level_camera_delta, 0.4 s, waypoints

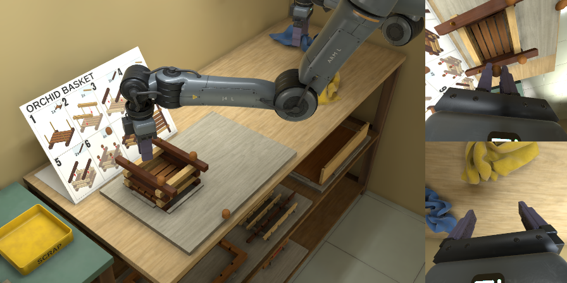R 318 784 1572, 0 100 0, -41 0 -91, 94. L -173 791 931, 1 100 0, 36 0 -93, 21. Base. Camera 958, 0 63 78, 100 0 0

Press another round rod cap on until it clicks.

R500500500 L447523525500500500479 B500500500
